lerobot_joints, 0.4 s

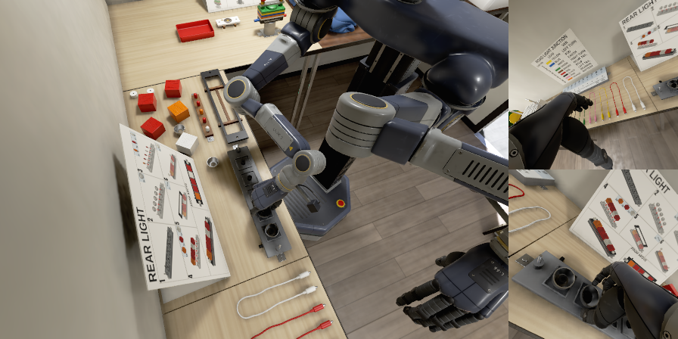R joints -8 63 -83 79 26 -98 99, 472 90 33, 0 0 -100, 96 -29 0, 31, tips 15 16 124, 15 78 125, 6 45 64, -10 43 57, -22 41 51. L joints -5 109 74 101 -75 -106 -93, 401 439 298, 0 0 -100, -100 0 0, 96, tips 15 12 123, 21 -106 124, 4 -106 125, -13 -107 122, -28 -104 102. Torso joints 541. Base. Camera 693 272 792, -33 -36 -87, -79 61 4
{"right_j1.pos": -8.1, "right_j2.pos": 63.3, "right_j3.pos": -82.9, "right_j4.pos": 79.0, "right_j5.pos": 25.5, "right_j6.pos": -98.2, "right_j7.pos": 99.0, "right_grip.pos": 32, "right_thumb_x.pos": 15.1, "right_thumb_y.pos": 15.6, "right_thumb_z.pos": 124.3, "right_index_x.pos": 14.5, "right_index_y.pos": 78.3, "right_index_z.pos": 125.1, "right_middle_x.pos": 6.3, "right_middle_y.pos": 44.9, "right_middle_z.pos": 64.1, "right_ring_x.pos": -10.1, "right_ring_y.pos": 42.7, "right_ring_z.pos": 56.6, "right_little_x.pos": -21.6, "right_little_y.pos": 41.0, "right_little_z.pos": 50.9, "left_j1.pos": -4.9, "left_j2.pos": 109.5, "left_j3.pos": 73.7, "left_j4.pos": 101.5, "left_j5.pos": -74.9, "left_j6.pos": -105.8, "left_j7.pos": -92.6, "left_grip.pos": 100, "left_thumb_x.pos": 15.1, "left_thumb_y.pos": 12.0, "left_thumb_z.pos": 123.1, "left_index_x.pos": 21.1, "left_index_y.pos": -105.7, "left_index_z.pos": 124.2, "left_middle_x.pos": 4.0, "left_middle_y.pos": -106.2, "left_middle_z.pos": 125.3, "left_ring_x.pos": -12.5, "left_ring_y.pos": -106.9, "left_ring_z.pos": 121.5, "left_little_x.pos": -28.1, "left_little_y.pos": -104.4, "left_little_z.pos": 102.2, "t1.pos": 541.4, "forward.pos": 0.0, "left.pos": 0.0, "turn_left.pos": 0.0}

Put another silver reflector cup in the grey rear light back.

{"right_j1.pos": 1.9, "right_j2.pos": 65.2, "right_j3.pos": -83.7, "right_j4.pos": 89.0, "right_j5.pos": 27.6, "right_j6.pos": -101.1, "right_j7.pos": 96.2, "right_grip.pos": 35, "right_thumb_x.pos": 15.0, "right_thumb_y.pos": 15.3, "right_thumb_z.pos": 124.3, "right_index_x.pos": 15.4, "right_index_y.pos": 80.6, "right_index_z.pos": 125.1, "right_middle_x.pos": 6.2, "right_middle_y.pos": 43.1, "right_middle_z.pos": 74.8, "right_ring_x.pos": -10.0, "right_ring_y.pos": 40.6, "right_ring_z.pos": 66.0, "right_little_x.pos": -21.5, "right_little_y.pos": 38.8, "right_little_z.pos": 58.7, "left_j1.pos": -5.1, "left_j2.pos": 109.6, "left_j3.pos": 73.5, "left_j4.pos": 101.5, "left_j5.pos": -75.0, "left_j6.pos": -105.9, "left_j7.pos": -92.4, "left_grip.pos": 100, "left_thumb_x.pos": 15.1, "left_thumb_y.pos": 12.0, "left_thumb_z.pos": 123.1, "left_index_x.pos": 21.1, "left_index_y.pos": -105.7, "left_index_z.pos": 124.2, "left_middle_x.pos": 4.0, "left_middle_y.pos": -106.2, "left_middle_z.pos": 125.3, "left_ring_x.pos": -12.5, "left_ring_y.pos": -106.9, "left_ring_z.pos": 121.5, "left_little_x.pos": -28.1, "left_little_y.pos": -104.4, "left_little_z.pos": 102.2, "t1.pos": 540.4, "forward.pos": -0.1, "left.pos": 0.0, "turn_left.pos": 0.0}
